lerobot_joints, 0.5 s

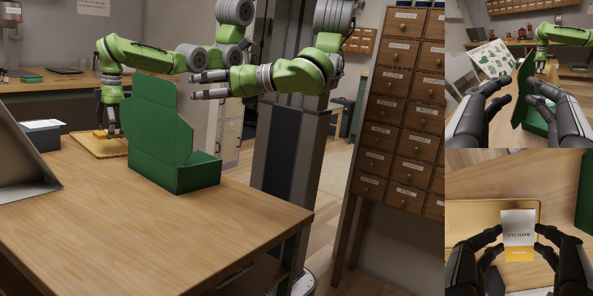R joints 5 9 66 26 44 -126 -38, 585 -240 930, 0 0 -100, 22 98 0, 49, tips 18 -33 146, 18 32 146, -18 32 146, -18 -33 146. L joints 22 17 66 18 119 -125 45, 631 166 1138, 25 -93 -27, -97 -23 -10, 24, tips 18 20 147, 18 -20 147, -18 -20 147, -18 20 147. Torso joints 749. Base. Camera 1289 774 1277, -75 -60 -30, -64 76 9
{"right_j1.pos": 5.0, "right_j2.pos": 8.8, "right_j3.pos": 66.2, "right_j4.pos": 26.0, "right_j5.pos": 44.4, "right_j6.pos": -125.7, "right_j7.pos": -38.1, "right_grip.pos": 39, "right_thumb_x.pos": 18.3, "right_thumb_y.pos": -32.7, "right_thumb_z.pos": 146.0, "right_index_x.pos": 18.4, "right_index_y.pos": 32.1, "right_index_z.pos": 146.1, "right_middle_x.pos": -18.4, "right_middle_y.pos": 32.1, "right_middle_z.pos": 146.2, "right_ring_x.pos": -18.4, "right_ring_y.pos": -32.6, "right_ring_z.pos": 146.2, "left_j1.pos": 22.4, "left_j2.pos": 16.8, "left_j3.pos": 66.0, "left_j4.pos": 17.7, "left_j5.pos": 119.1, "left_j6.pos": -124.5, "left_j7.pos": 45.4, "left_grip.pos": 19, "left_thumb_x.pos": 18.1, "left_thumb_y.pos": 20.0, "left_thumb_z.pos": 146.6, "left_index_x.pos": 18.4, "left_index_y.pos": -19.5, "left_index_z.pos": 147.2, "left_middle_x.pos": -18.4, "left_middle_y.pos": -19.9, "left_middle_z.pos": 146.8, "left_ring_x.pos": -18.4, "left_ring_y.pos": 19.8, "left_ring_z.pos": 146.7, "t1.pos": 748.7, "forward.pos": 0.0, "left.pos": 0.0, "turn_left.pos": 0.0}

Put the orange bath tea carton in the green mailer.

{"right_j1.pos": 0.4, "right_j2.pos": -1.2, "right_j3.pos": 78.4, "right_j4.pos": 27.5, "right_j5.pos": 48.4, "right_j6.pos": -132.1, "right_j7.pos": -31.9, "right_grip.pos": 27, "right_thumb_x.pos": 18.3, "right_thumb_y.pos": -22.5, "right_thumb_z.pos": 143.5, "right_index_x.pos": 18.4, "right_index_y.pos": 16.9, "right_index_z.pos": 142.2, "right_middle_x.pos": -18.4, "right_middle_y.pos": 16.9, "right_middle_z.pos": 142.3, "right_ring_x.pos": -18.4, "right_ring_y.pos": -17.3, "right_ring_z.pos": 142.2, "left_j1.pos": 22.5, "left_j2.pos": 16.6, "left_j3.pos": 66.3, "left_j4.pos": 17.7, "left_j5.pos": 119.2, "left_j6.pos": -124.6, "left_j7.pos": 45.5, "left_grip.pos": 18, "left_thumb_x.pos": 18.1, "left_thumb_y.pos": 20.1, "left_thumb_z.pos": 146.5, "left_index_x.pos": 18.4, "left_index_y.pos": -19.2, "left_index_z.pos": 147.1, "left_middle_x.pos": -18.4, "left_middle_y.pos": -20.0, "left_middle_z.pos": 146.7, "left_ring_x.pos": -18.4, "left_ring_y.pos": 19.9, "left_ring_z.pos": 146.6, "t1.pos": 748.6, "forward.pos": 0.0, "left.pos": 0.0, "turn_left.pos": 0.0}
